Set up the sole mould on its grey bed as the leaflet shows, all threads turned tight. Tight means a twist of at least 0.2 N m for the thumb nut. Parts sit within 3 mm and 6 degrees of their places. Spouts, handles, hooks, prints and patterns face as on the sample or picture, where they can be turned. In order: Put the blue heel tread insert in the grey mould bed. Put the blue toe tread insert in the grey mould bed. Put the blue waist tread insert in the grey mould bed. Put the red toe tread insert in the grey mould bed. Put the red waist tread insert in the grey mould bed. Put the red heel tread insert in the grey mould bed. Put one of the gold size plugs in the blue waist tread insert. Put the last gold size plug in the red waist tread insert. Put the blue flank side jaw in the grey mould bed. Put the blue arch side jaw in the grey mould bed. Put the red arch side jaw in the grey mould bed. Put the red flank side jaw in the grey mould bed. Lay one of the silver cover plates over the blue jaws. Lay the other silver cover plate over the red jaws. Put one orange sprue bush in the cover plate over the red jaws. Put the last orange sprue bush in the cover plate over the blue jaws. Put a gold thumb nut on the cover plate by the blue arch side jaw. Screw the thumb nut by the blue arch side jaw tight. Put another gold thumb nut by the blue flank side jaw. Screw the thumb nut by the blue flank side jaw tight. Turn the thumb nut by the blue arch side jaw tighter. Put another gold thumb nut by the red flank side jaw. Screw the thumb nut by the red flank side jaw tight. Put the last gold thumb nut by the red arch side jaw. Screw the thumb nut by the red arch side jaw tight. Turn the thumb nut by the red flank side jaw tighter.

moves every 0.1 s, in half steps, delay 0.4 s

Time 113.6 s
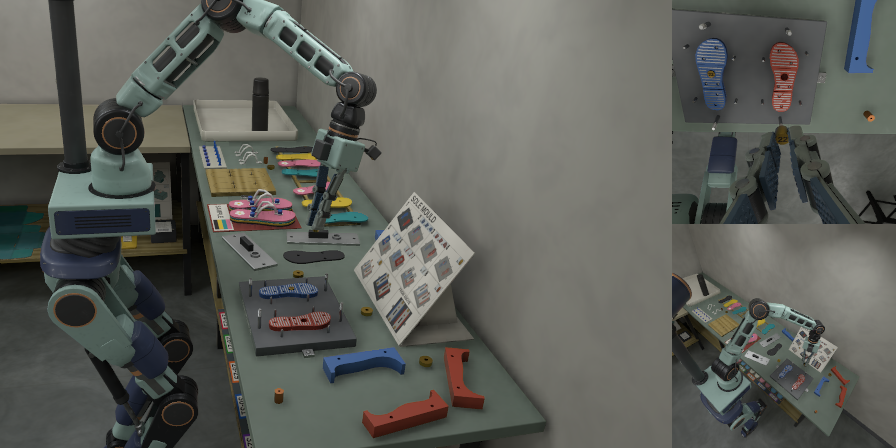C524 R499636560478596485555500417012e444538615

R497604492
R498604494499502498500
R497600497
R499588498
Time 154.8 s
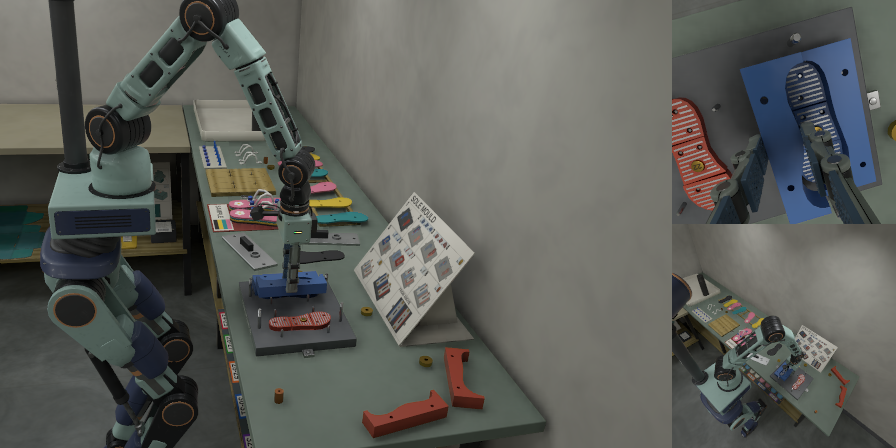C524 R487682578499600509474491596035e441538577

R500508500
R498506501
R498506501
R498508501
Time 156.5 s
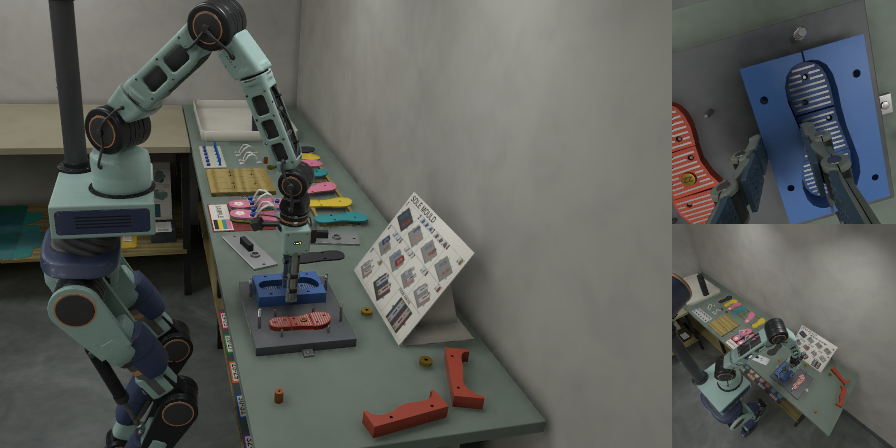C524 R487688578499600509474491596035e445542576

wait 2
R500498500
R500482500
R500464500
R500450500
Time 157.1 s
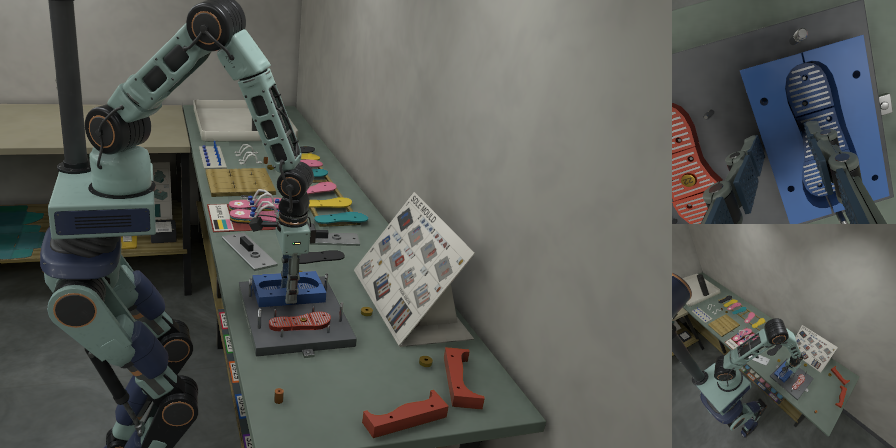C524 R486688578499600510474491596044e445542575

R500448500500504500500
R502460499500510500500
R500474500501514502500
R500482500501518502500
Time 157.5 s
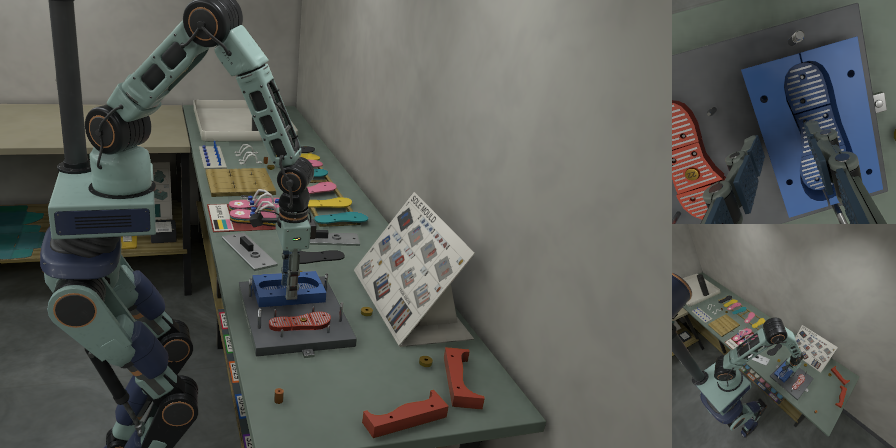C524 R487684578499600510474491596044e442539576

R502484499500520500500
R500488500500518500500
R500492500500514500500
R500496500500508500500
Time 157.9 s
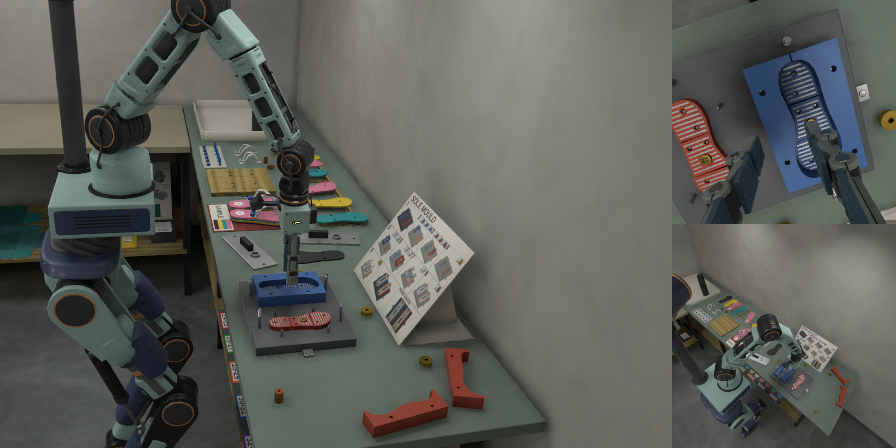C524 R486675578500600510480490598044e437534579

R500498500
hold
hold
B500499500
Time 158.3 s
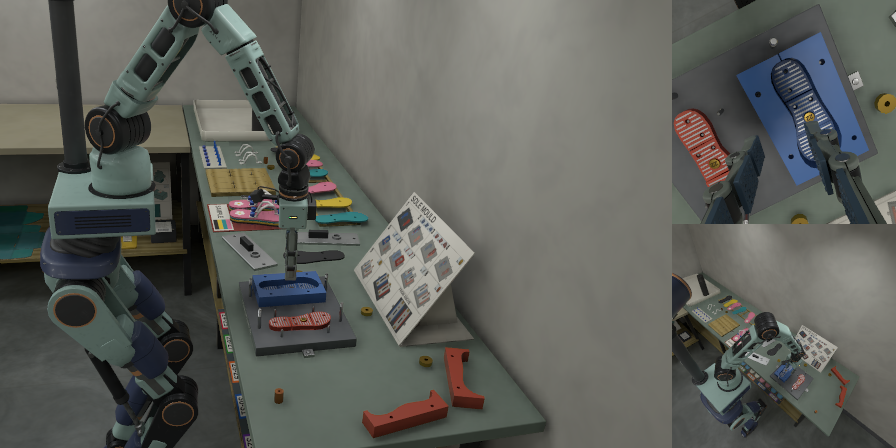C524 R487673578501600510493490599044e435533580

B500496500
B500491500
B500486500
B500481500
B499477500
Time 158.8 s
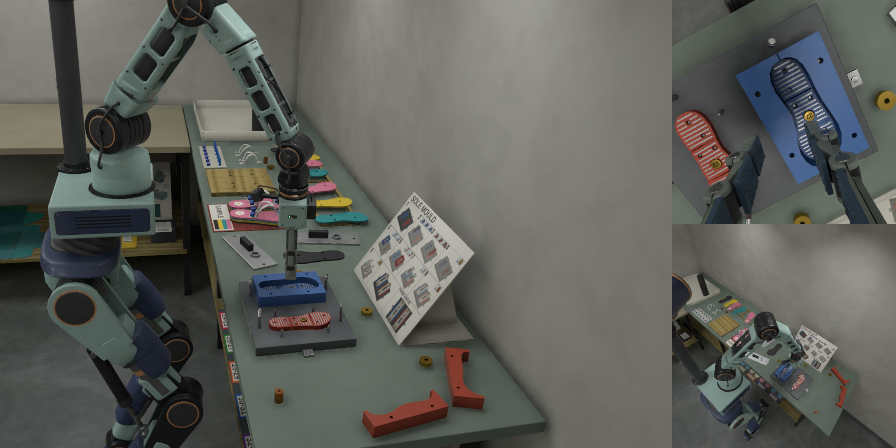C524 R487672578501600510495490599044e435532580

B499473500
B500470501
B500467501
B499465500
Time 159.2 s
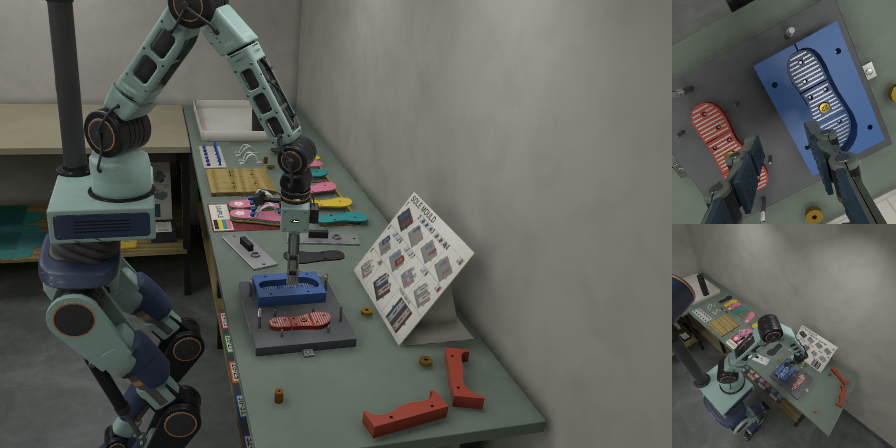C524 R488672571501600510495491599044e436532575

B499463500
B499464500
B500464500
B500464500
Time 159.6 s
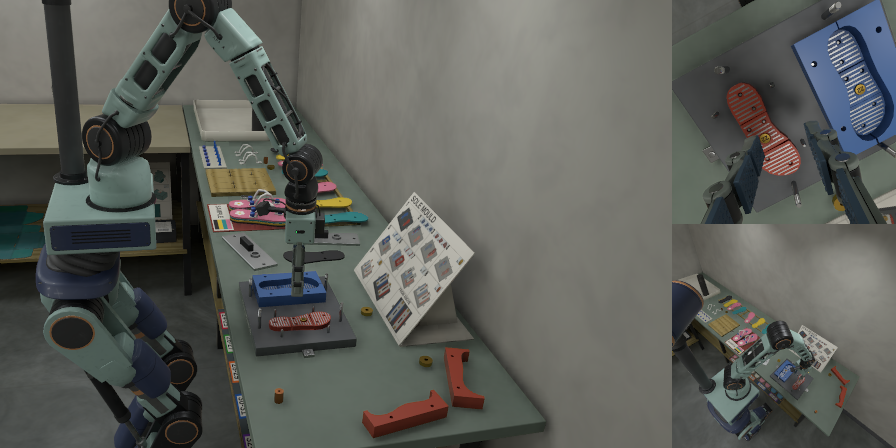C524 R492672558501600510494491599044e439532563

B499466501
B499467501
B499470500
B500473500
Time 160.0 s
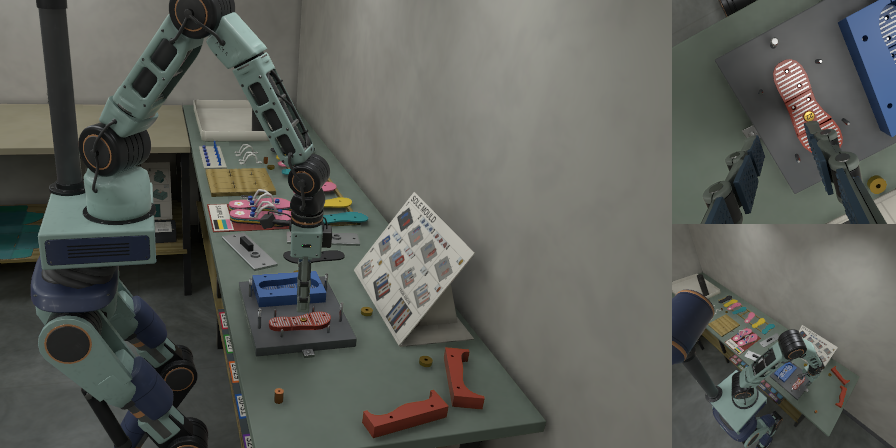C524 R496672543501600510494490599044e443532547

B500478500
B500483500
B500487500
B500491500
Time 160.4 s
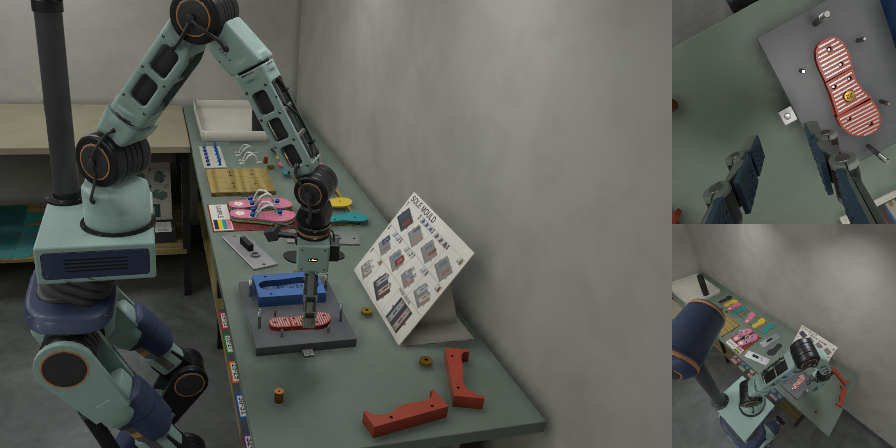C524 R499672529501600510494490599044e447532533

hold
hold
hold
R505490496500508500500
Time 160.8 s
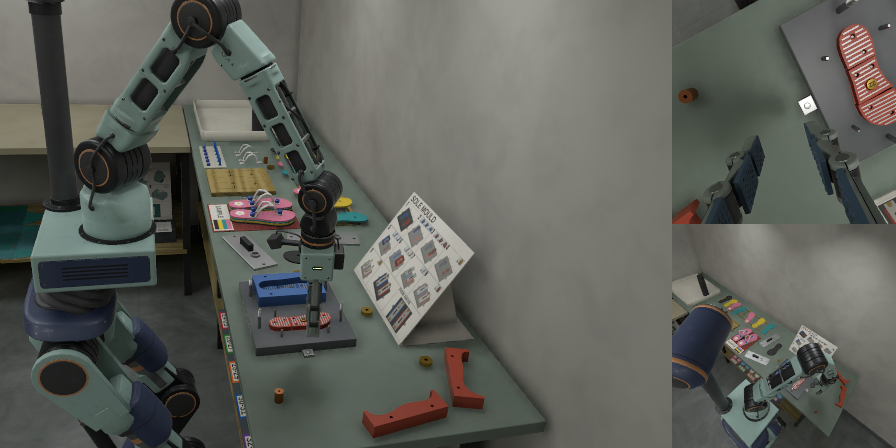C524 R501672523501600510494490599044e449532525

R512480492500518500500
R517486488500528500500
R523500486498536501500
R529510481498544501500
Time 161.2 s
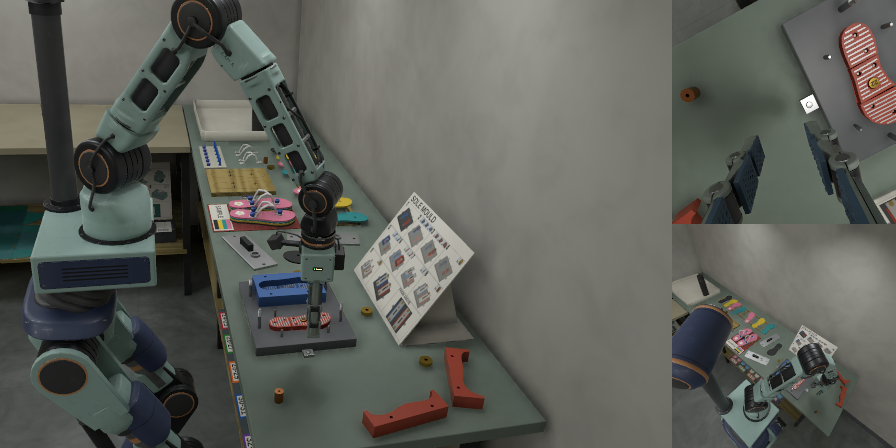C524 R501672522501600510495490599044e449532524

R533510480497552499500
R534510475498556501500
R534510475498556501500
R534512475498556501500
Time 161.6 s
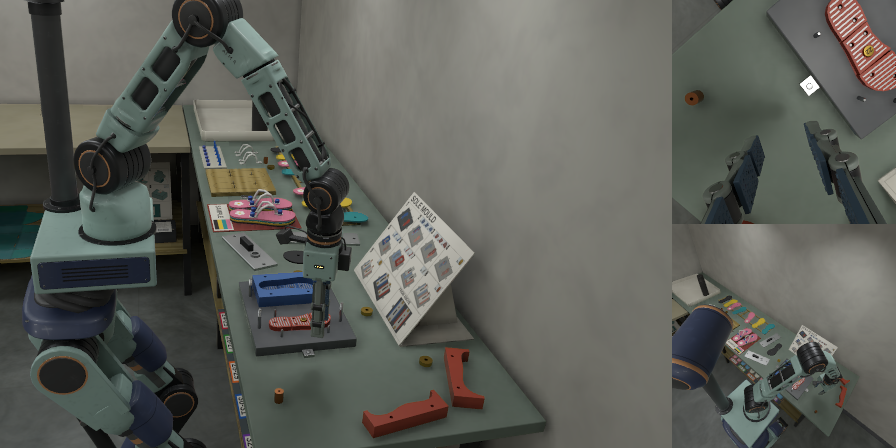C524 R506670519502600509518491598044e450532526

R534512477498554501500
R536512477498556501500
R536510477498558501500
R534510475498556501500
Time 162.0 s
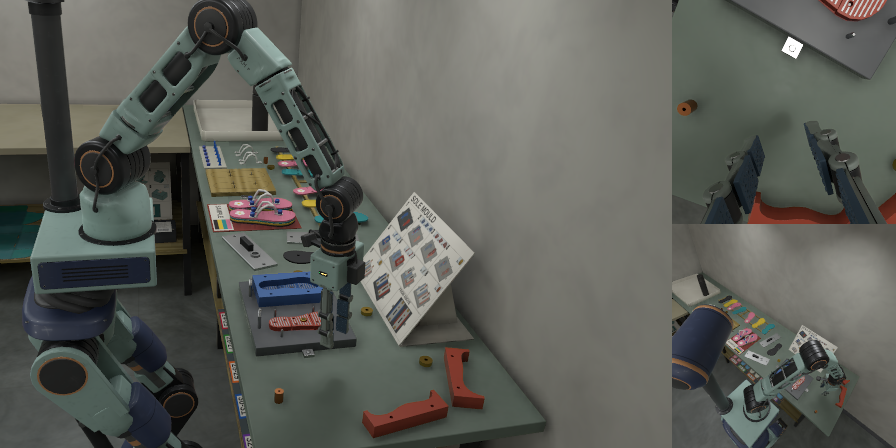C524 R513673514505600506557492582044e455536528

R534510475498556501500
R534510477498556501500
R534510477498556501500
R534512477498556501500
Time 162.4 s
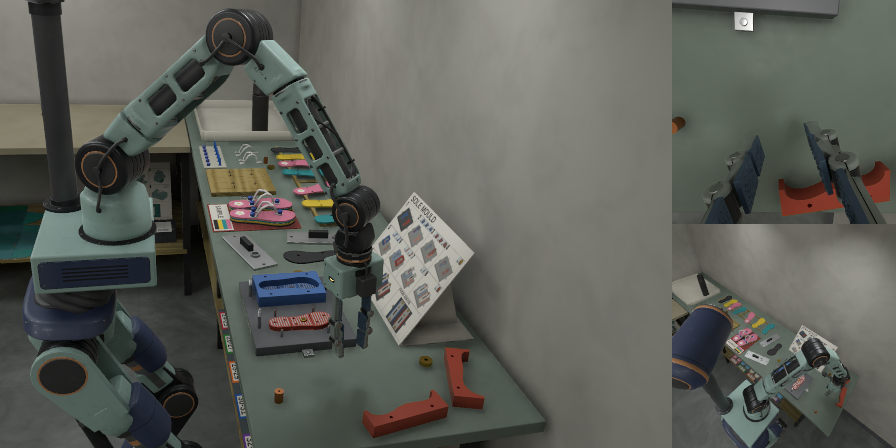C524 R521675509505600503586494551044e462541531

R534512477500556500500
R534510475500556500500
R534510475500556500500
R534512477500556500500
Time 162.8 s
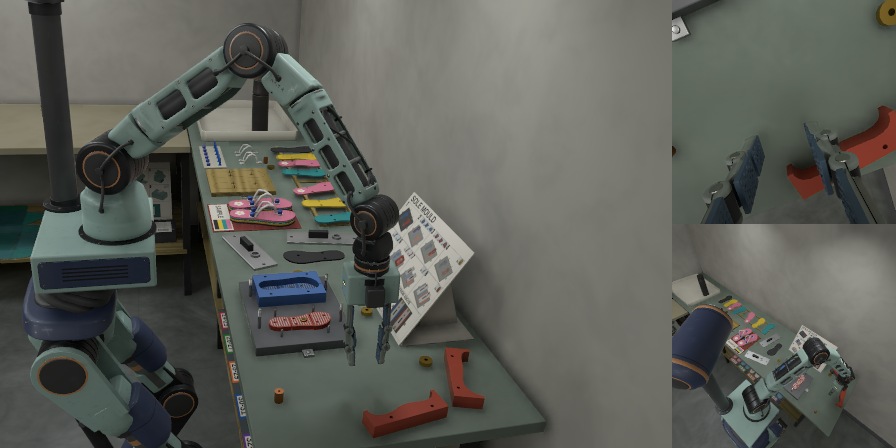C524 R528678504504600500599496510044e469547535

R534512477500556500500
R534512477500556500500
R534510477500556500500
R533510478500554500500
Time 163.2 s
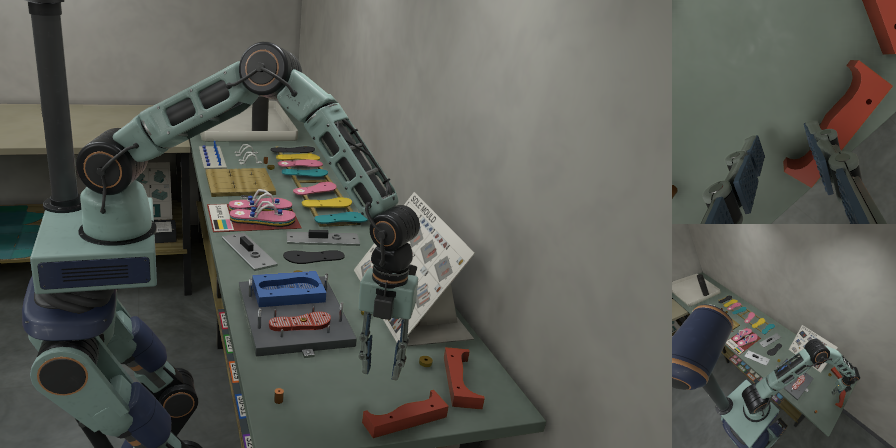C524 R536680498502600499595497468044e475555537

R531510479502550499500
R528510482502544499500
R523510486500536500500
R516514490500528500500
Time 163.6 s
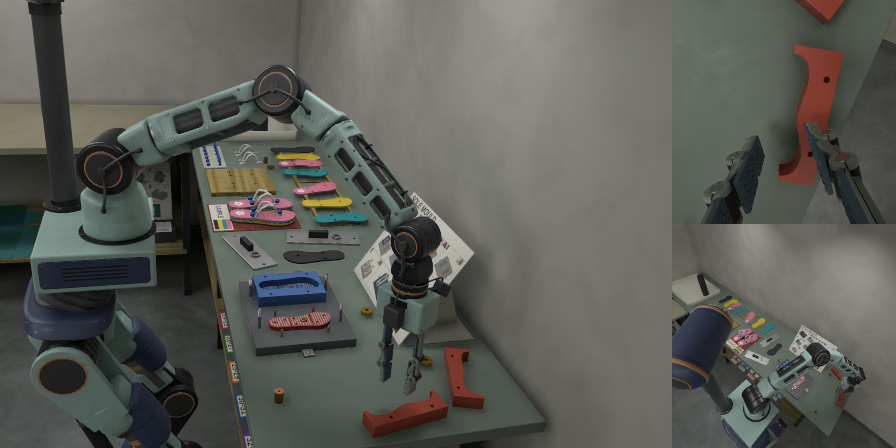C524 R543682493501600499573499432044e481566537

R510516492499518498500
R506512494499508498500
hold
R500500500
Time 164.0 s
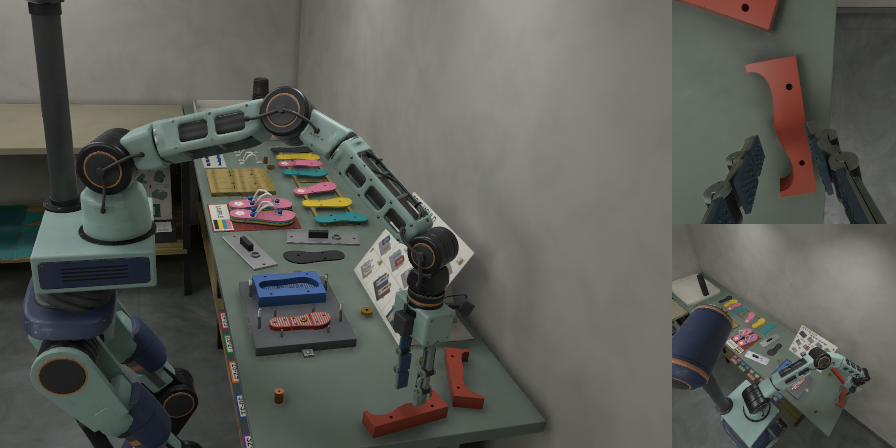C524 R549685490499600500548500412044e485575535

hold
hold
hold
R497512499500502500505
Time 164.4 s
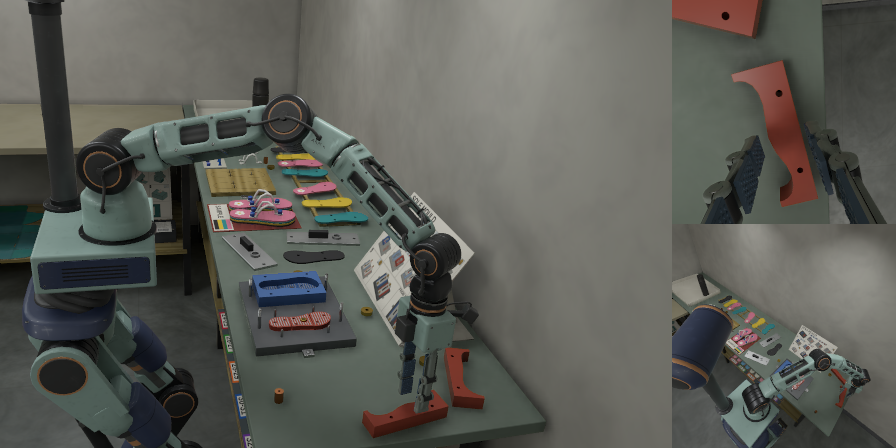C524 R550687489500600500543500410044e486578534

R495524498
R495530498
R497526499
R500520500
R500516500
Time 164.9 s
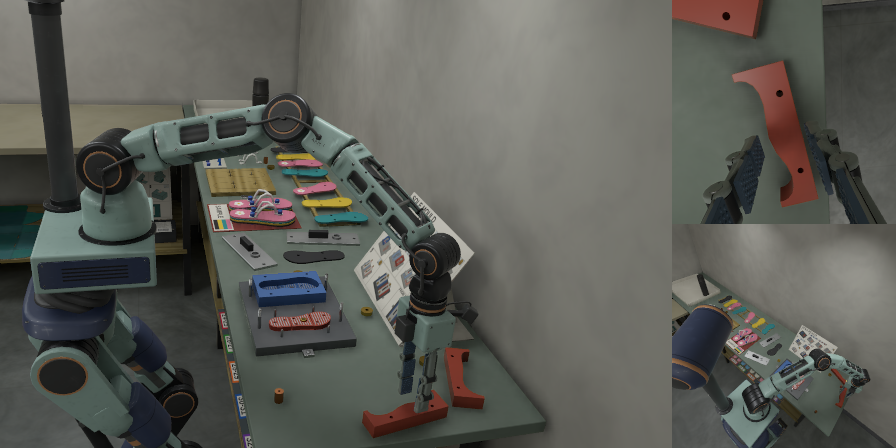C524 R550687489500600500543500409044e486578534

hold
R500502500502500499500
R500500500502500499474
R500500500500500500500
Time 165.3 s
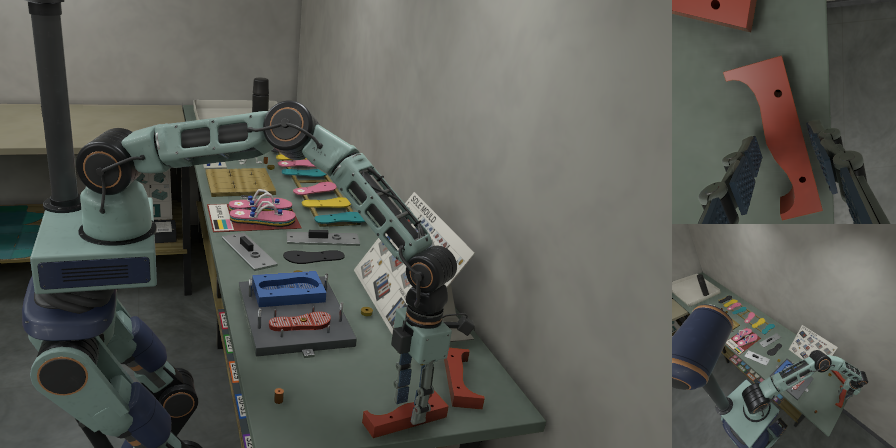C524 R549693489500600500542500409049e486581533

hold
hold
hold
hold
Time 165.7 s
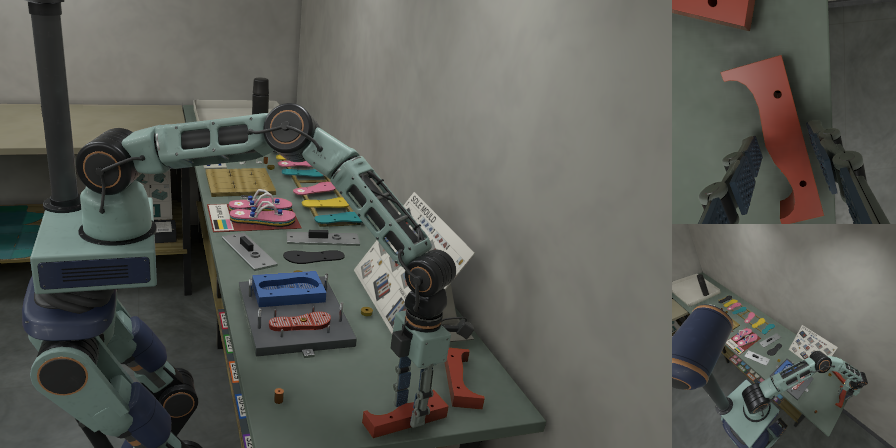C524 R549694488500600500542500409046e487582533

hold
hold
R500478500
R500452500
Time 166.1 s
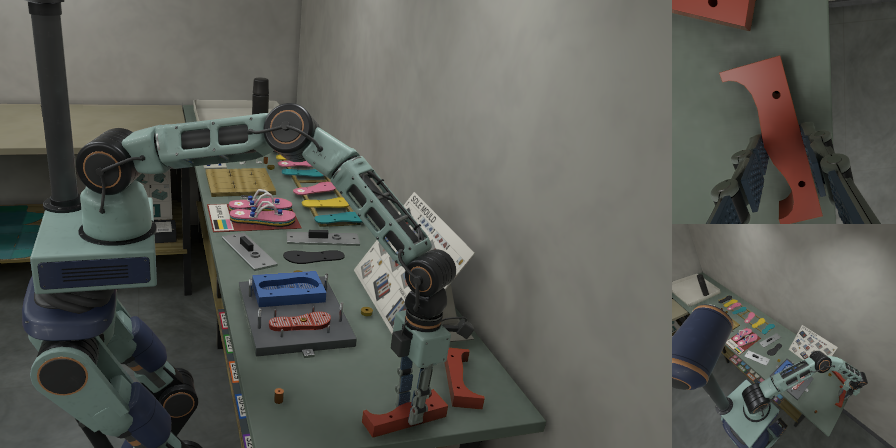C524 R549694489500600500542500409034e487582533

R502428499
R500418500
R500422500500498500500
R497432503500496500500
R489454512500486500500
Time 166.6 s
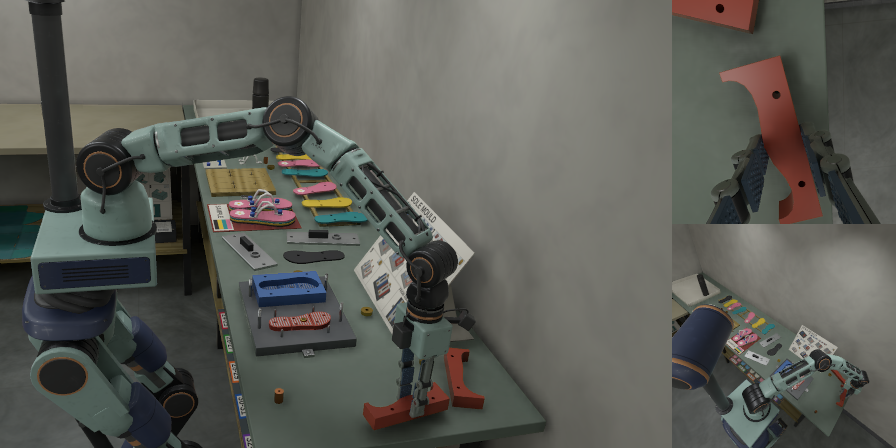C524 R549688489500600500542500409034e486579534

R482474521501476502500
R476486529501466502500
R473486537500458500500
R466486542500452500500
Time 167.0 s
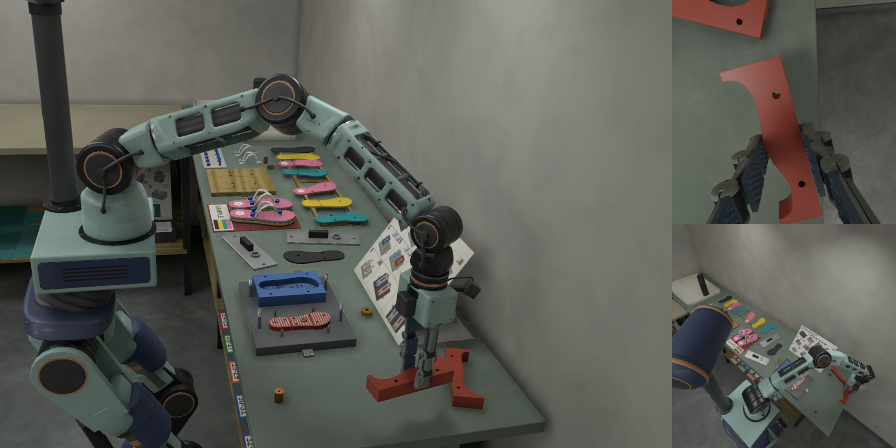C524 R549673489501600500545500411034e483570535

R463486547501448502500
R462486547501446502500
R462484549501446502500
R462484549501444502500
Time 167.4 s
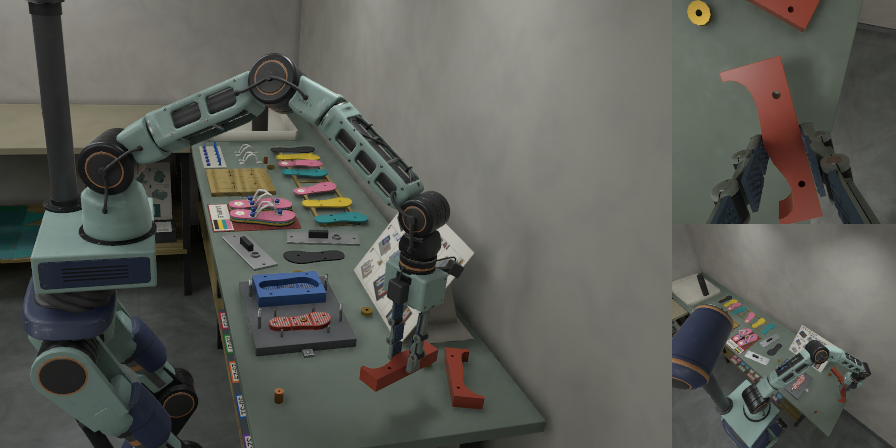C524 R543670496501600500568499426034e479561539

R462486549501444502500
R462486547501446502500
R462486549501446502500
R463490547501446502500
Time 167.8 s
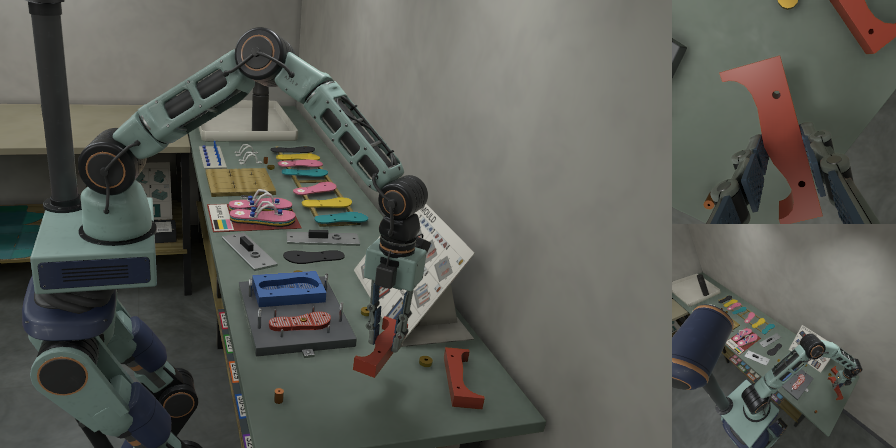C524 R535667507500600500592500460034e472551543

R462494547502446499500
R460496550503444501500
R462496549501446502500
R463498551501446502500
